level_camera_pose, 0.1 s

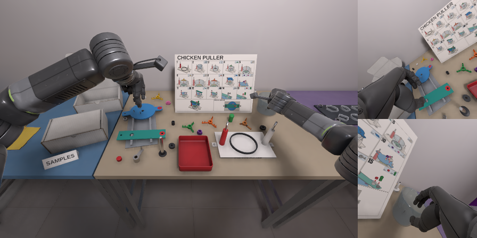R 471 458 641, 25 88 41, 44 -48 76, 29, tips 15 25 124, 23 69 126, 6 69 125, -10 40 66, -21 39 60. L -137 302 444, -1 100 5, 9 5 -99, 29, tips 15 -25 124, 24 -69 125, 6 -69 125, -10 -40 66, -21 -40 60. Base. Camera 548, 0 66 75, 100 0 0
R618614410525588541544452576029t500500500i500500500m500500500r500500500l500500500 L466576361499600505509505401029t500500500i500500500m500500500r500500500l500500500 B500500500

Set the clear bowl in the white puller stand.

R618617410525588542544452576029m500499500 Li500500499r500500501
